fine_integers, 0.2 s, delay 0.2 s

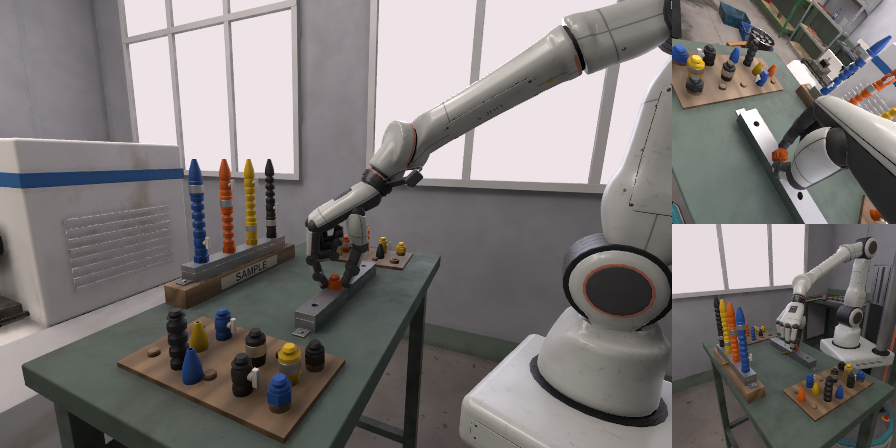R 445 204 873, 0 0 -100, 61 80 0, 9, tips 19 45 177, 22 88 177, 10 63 99, -14 58 88, -31 57 80. Base. Camera -11 609 1108, 73 -65 -20, -66 -75 1
44470,20429,87341,-10044,-29746,-12,865,1904,4519,17656,2221,8776,17744,955,6252,9927,-1371,5784,8813,-3085,5736,7976,0,0,0

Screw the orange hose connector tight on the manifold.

44388,20389,87289,-10051,-29735,4,1342,1365,4290,17654,2986,9131,17749,952,6247,9846,-1383,5782,8731,-3057,5736,7992,-4,-2,0
